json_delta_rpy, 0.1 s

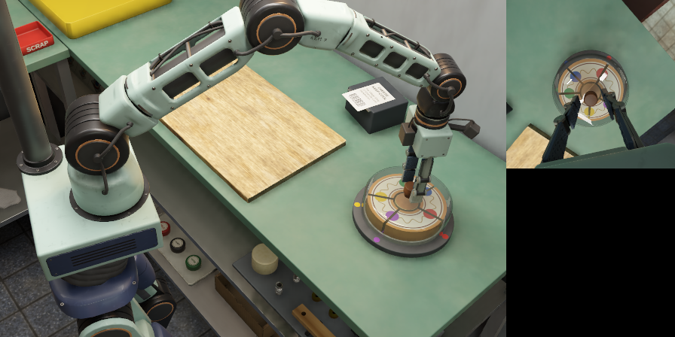R 639 -131 114, 1 -1 -100, -28 -96 0, 50. Base. Camera -21 -823 1054, 27 65 -71, 93 -37 1

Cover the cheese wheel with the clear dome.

{"arm": {"position": {"x": 0.0, "y": 0.0, "z": 6.0}, "grip": 0.65}}
